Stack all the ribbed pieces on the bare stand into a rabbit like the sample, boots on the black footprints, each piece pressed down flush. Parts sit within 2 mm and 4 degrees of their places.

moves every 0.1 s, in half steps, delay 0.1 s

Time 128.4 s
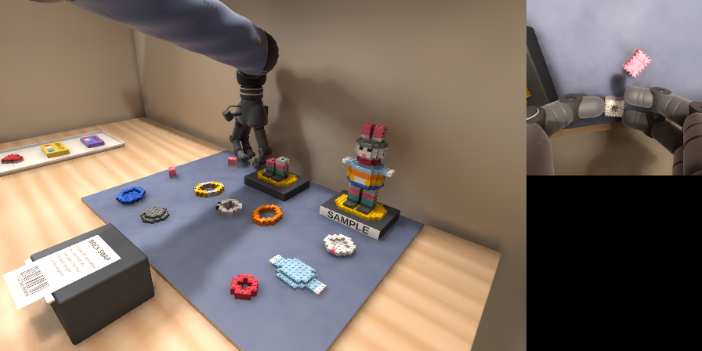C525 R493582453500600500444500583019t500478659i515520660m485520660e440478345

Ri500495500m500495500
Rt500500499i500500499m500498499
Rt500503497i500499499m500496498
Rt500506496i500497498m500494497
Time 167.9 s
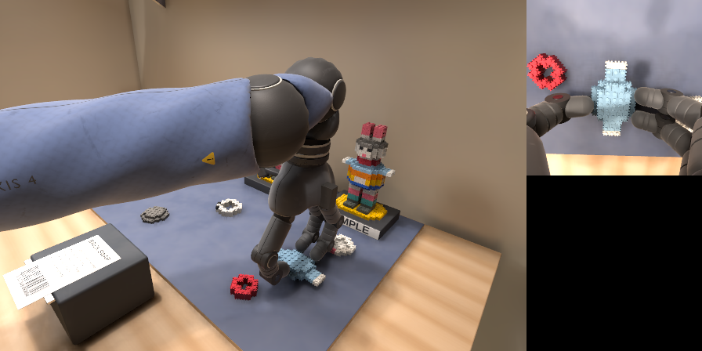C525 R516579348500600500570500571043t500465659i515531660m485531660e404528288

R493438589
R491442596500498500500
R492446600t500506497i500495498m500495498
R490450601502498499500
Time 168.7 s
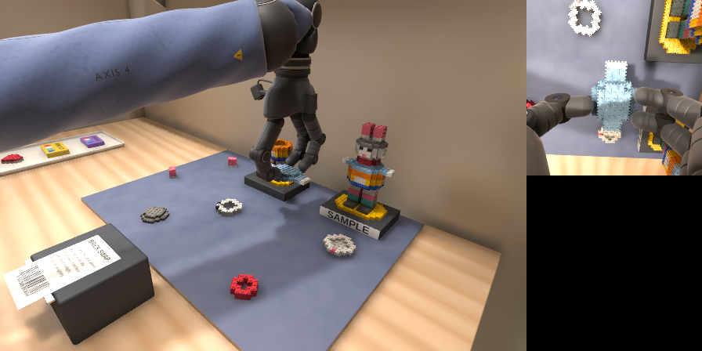C525 R513557389500600500568500573043t500465658i515531660m485531660e415517310

R491470606502498499500
R490478610
R492492597502498499500
R493502576503498500500
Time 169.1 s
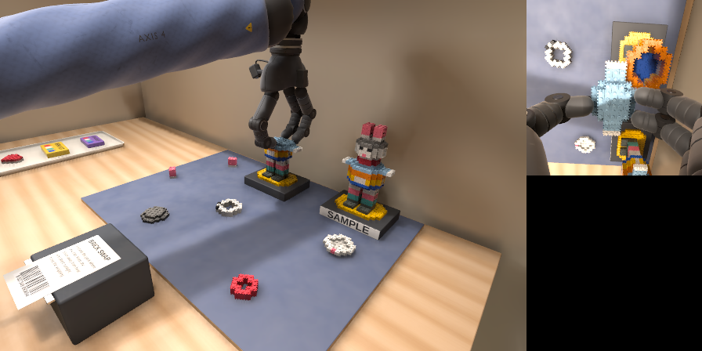C525 R511552412500600500567500574043t500465658i515531660m485531660e423508321

R494506546
R495502519
hold
hold
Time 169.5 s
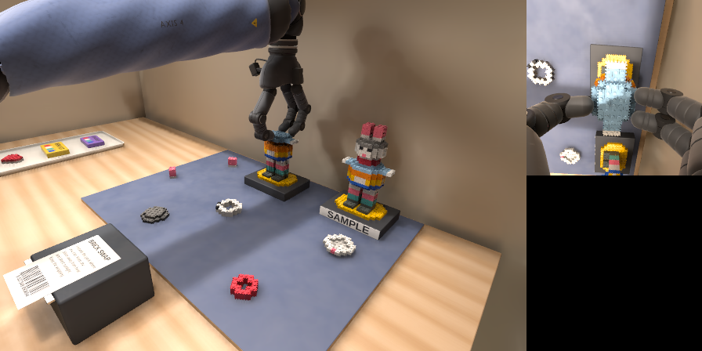C525 R511554421500600501567499574043t500465658i515531660m485531660e424506324

R497500500503500497500
R497506500503500495500
R499510498
R499508498
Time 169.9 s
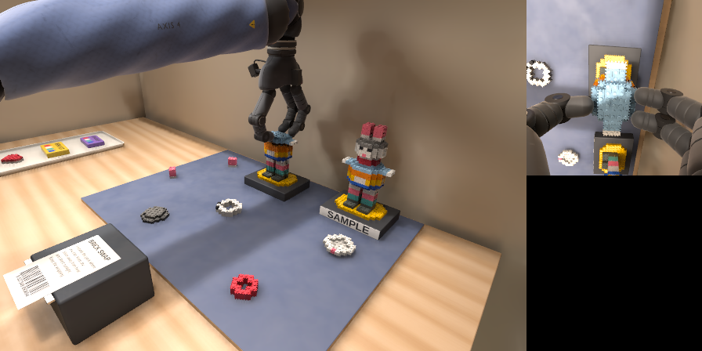C525 R510555421502600502567497574043t500465658i515531660m485531660e424507322

R497506500
R496504498
R496508498
R496514498
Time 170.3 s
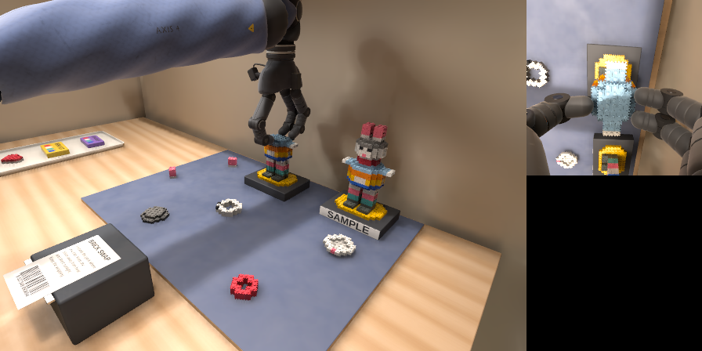C525 R511556421502600503567496574043t500465658i515531660m485531660e424507322

R496520498
R495522497
R495520497t500507499i500494499m500494499
R495520497
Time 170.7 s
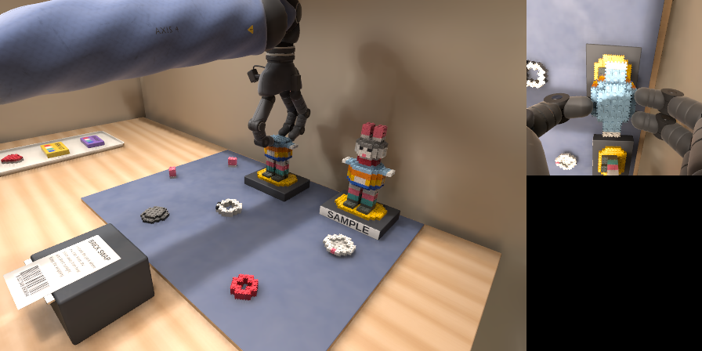C525 R511557421503600503567496574044t500465657i515532659m485532659e424507322

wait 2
R496506498
R497494500
R497492500
R496492498
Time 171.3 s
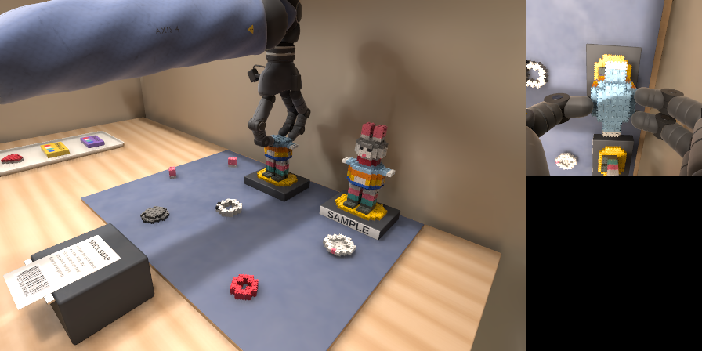C525 R511556421502600503567496574044t500464658i515531660m485531660e424507322

R496492498
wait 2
Rt500505498i500495498m500495498
Rt500502499i500498499m500498499
Rt500499501i500501500m500501500
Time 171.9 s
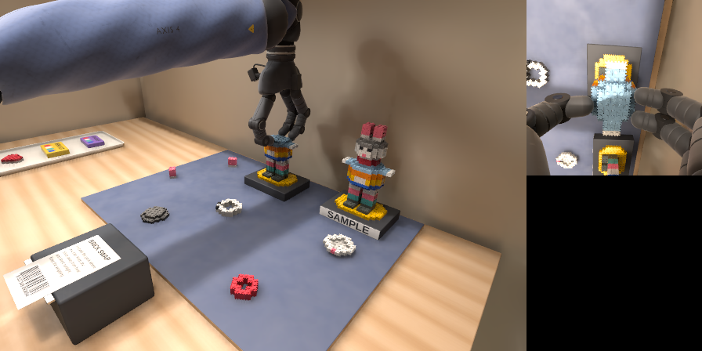C525 R511556421502600503567497574043t500465659i515531660m485531660e424507322

Rt500498504i500502500m500502500
hold
Rt500500499i500503501m500504501
Ri500503501m500503501
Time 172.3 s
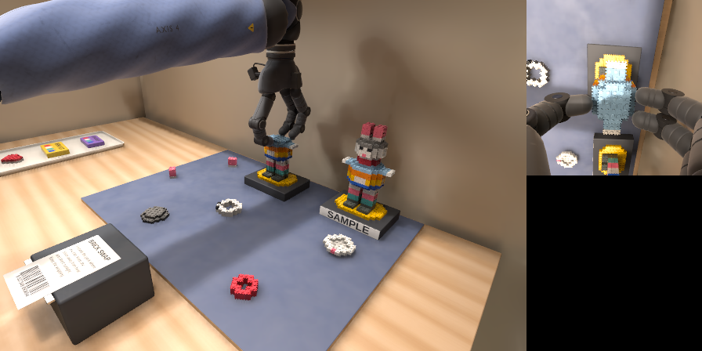C525 R511556421502600503567496574047t500463662i515533660m485533660e424507322

R497494500t500500498
R497488500
R497482500
R497478500
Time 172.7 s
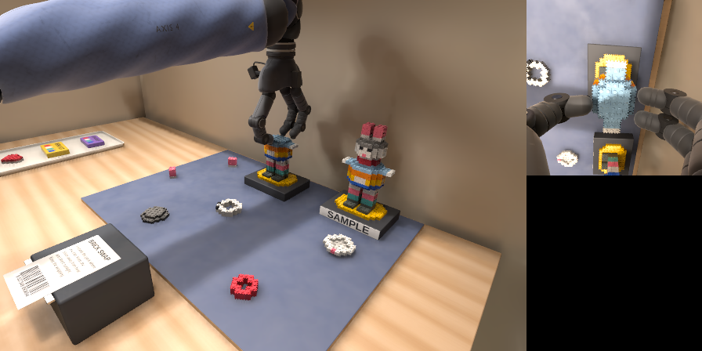C525 R511554421502600503567496574049t500464660i515535661m485535661e424507322

R497482500
hold
hold
hold
R496486480500496500500t500505499i500495499m500495499
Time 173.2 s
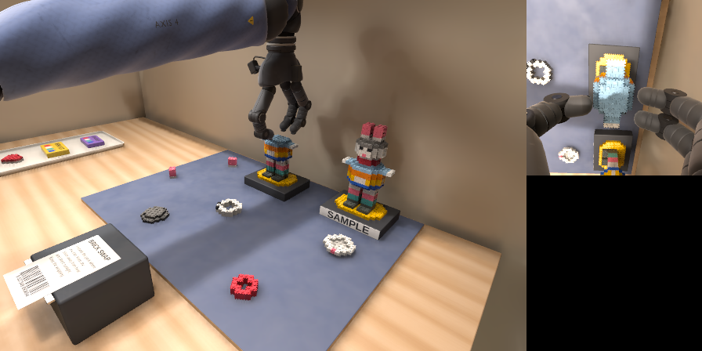C525 R511552421502600503567496574049t500464660i515535661m485535661e424507323

R496478457500490500500
R489486434500484500500
R483498420498482501500i500499500m500499500e467528476
R479514408497480500500t500503499i500498499m500498499e460534471
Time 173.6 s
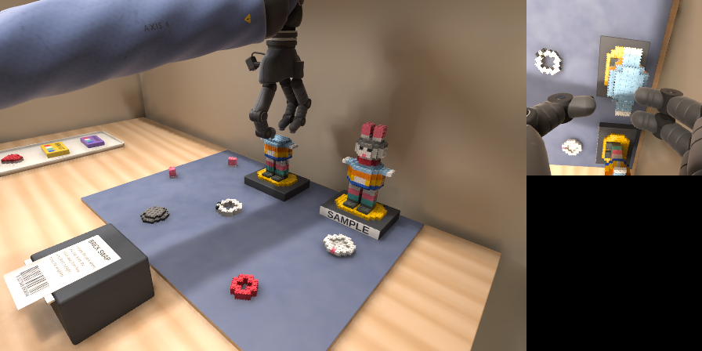C525 R510550410502600503560496580040t500468659i515531660m485531660e417512318

R479524403497480500500t500502500i500497500m500497500e457536463
R477532397496478501500t500502499i500498499m500498499
R477534397497478503500t500504499i500496499m500496499
R477536397498478501500t500499500i500499500m500499500
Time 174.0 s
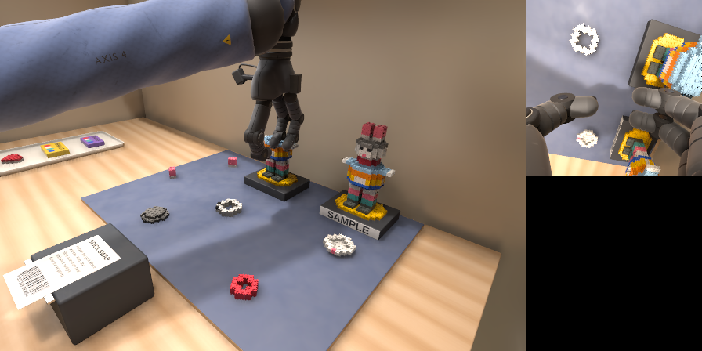C525 R506555389502600503547497588035t500471658i515529660m485529660e405521310

R476536395497478500500t500502499i500497499m500497499
R476538395496478501500t500499501i500501501m500501501
R477538397496478501500
R478538399497480500500
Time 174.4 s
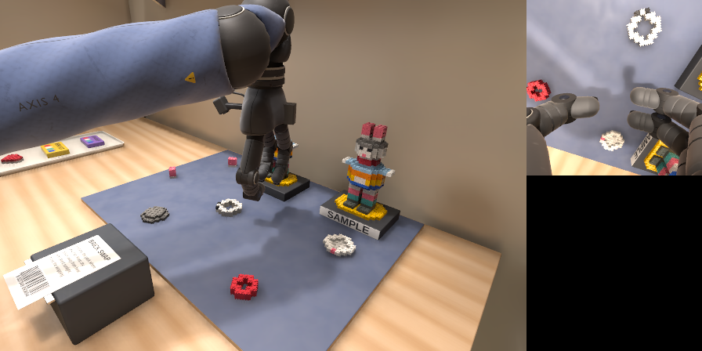C525 R502564367501600502532498595033t500472658i515527660m485527660e394527300

R478538401497480500500
R479536406498480501500
R481534414498482501500e468510477
R484530430497484500500e478508479
